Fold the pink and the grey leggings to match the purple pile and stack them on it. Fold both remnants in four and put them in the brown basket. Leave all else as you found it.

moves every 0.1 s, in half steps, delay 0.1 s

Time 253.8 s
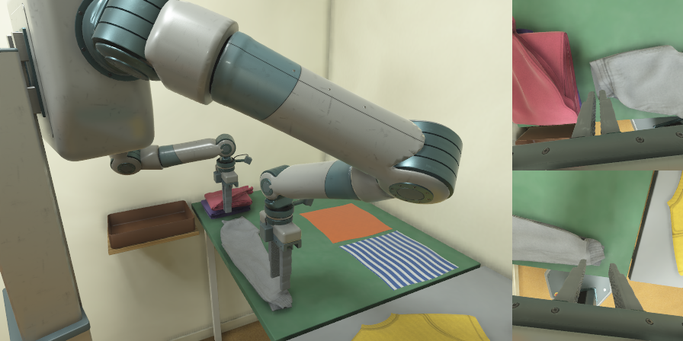C519 R514636433500600500543500410043e562538371 L468644552496600508542509410017e387580528

R502536501 L518516498491500496517
R500544503 L521522498489500495500
R502546501 L521524498489500495510
R500546500 L516526499491500496500
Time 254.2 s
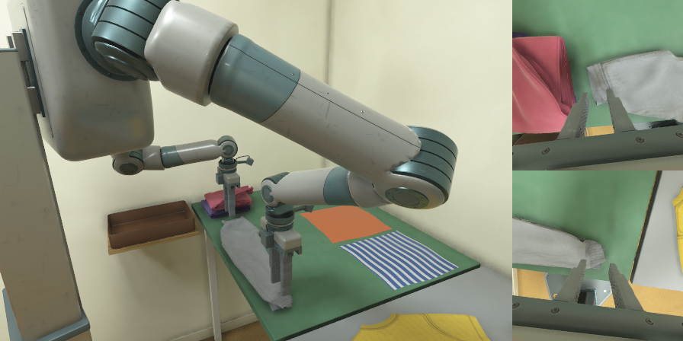C519 R515643434500600500543500410043e560541371 L471647552498600503542503409044e389580528

R502546501 L510526500493500495500
R500546500 L504528501
R499546502 L502532501
R499546502 L502534501
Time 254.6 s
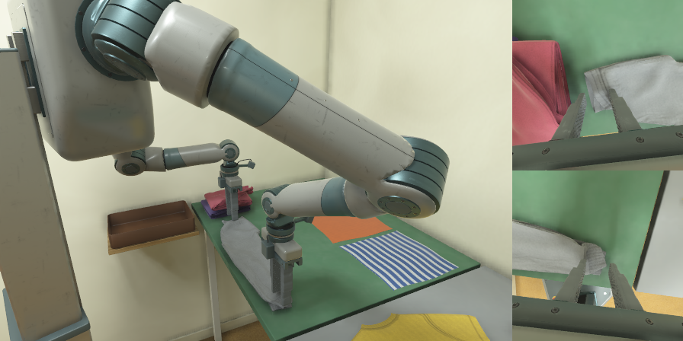C519 R515650434500600500543500409043e558545372 L472652553500600500542500409044e391580527

R499540502 L500532500
R500528500 L501522498
R500516500
R498510499 L497506498
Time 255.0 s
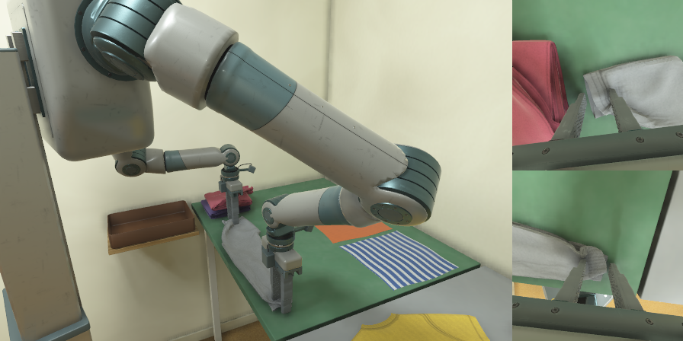C519 R515655434500600500543500410043e557547372 L472655553501600500542500409044e392581526

R498508499 L498504499
R500504497
hold
R500502497
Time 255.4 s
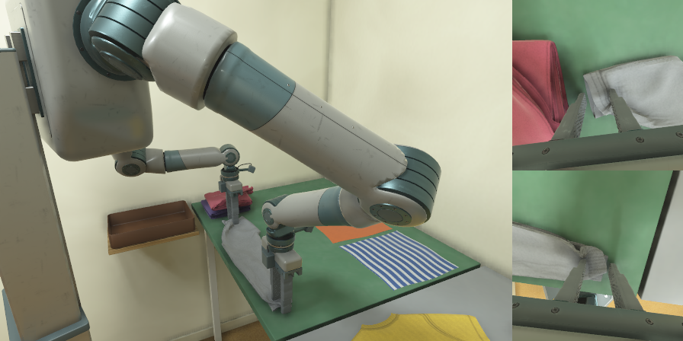C519 R515655434499600501543501410043e557547372 L473655553501600500542499409044e392581526

hold
hold
hold
L497502498
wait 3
R498504499503502500500 L498504499494500498500
R498506499510502502500 L500508497483500493500
R500504497514502505500 L498506499479500492500
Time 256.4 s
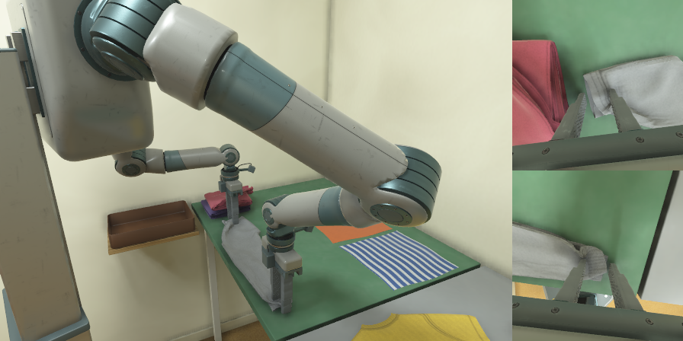C519 R515655434499600502542502409043e557547371 L472655553501600498542498409044e391581527

L497504498483500493500
R498502499506500502496 L498502496491500496496
R499502502503500502500 L499502494
R498502503502500501494 L499502494497500498495
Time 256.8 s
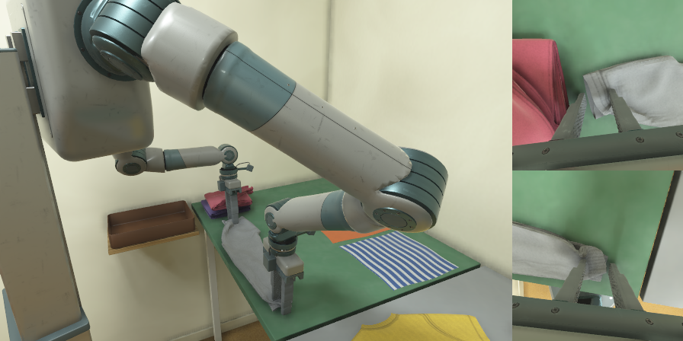C519 R515655435497600508542508410039e557547367 L473655553505599489542488410040e391580527

R498502503502500501500 L500502493
R497502505502500501495 L500504493496500499496
R497502505 L501502491
R497504505504500501496 L500502493496500499495
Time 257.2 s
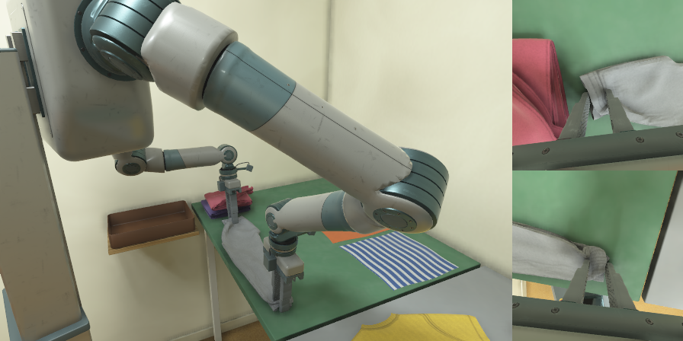C519 R514655435496600509542510410030e557547367 L473655552506599488542486410031e391580527

R497502505 L501502491
R497502505504500501496 L501504491497500498496
R495502507 L501502491
R497502505502500501496 L501502491497500498496
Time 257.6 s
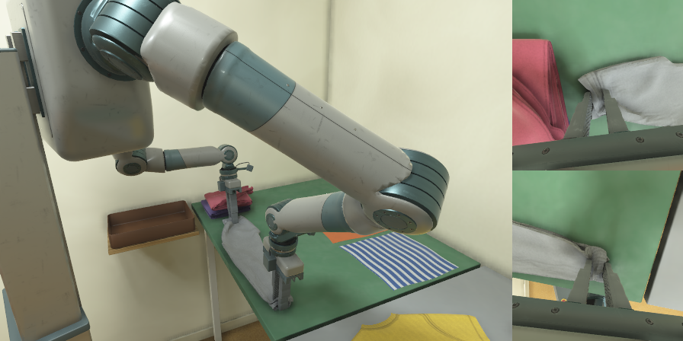C519 R514655436496599511542512410022e556547366 L473655551507599486542484411022e391580527

R494502505502500501500 L501502491
R495504504503500502495 L501504491497500500495
R494502505 L502502490497500500500
R495502504502500501493 L501502491498500499493
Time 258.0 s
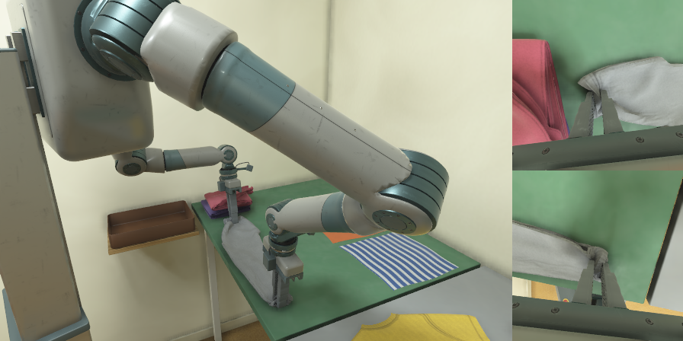C519 R514655437495599513542514410013e556547366 L474655550507598484542483411014e391580527

R494502505502500501493 L502502490498500499493
R497504505
hold
hold
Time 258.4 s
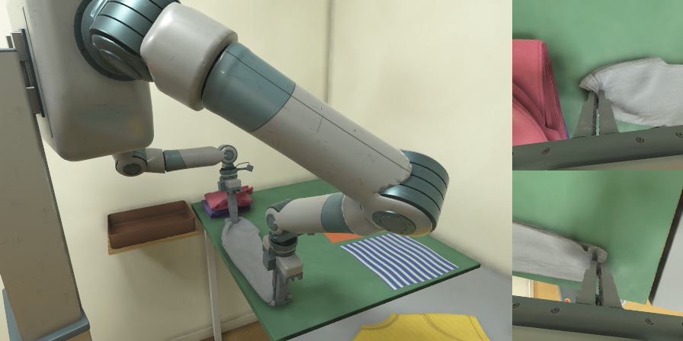C519 R513655438494599514542515410006e556547366 L474655549508598483542482411006e391581527

R497502500500500500490 L499504494500500500490
hold
hold
hold
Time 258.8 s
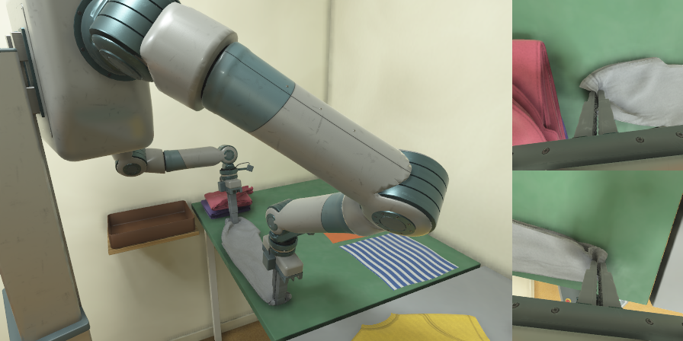C519 R513655438494599514542515410004e556547366 L474655549508598483542482411004e391581526

R496492502500500500500 L501492491498500499500
R497480505502500501500 L502480487496500495500
R495462514503500502500 L508460479493500493500
R495448518508498503500 L510442475492500490500
R494440523509498504500 L513430470492498487500
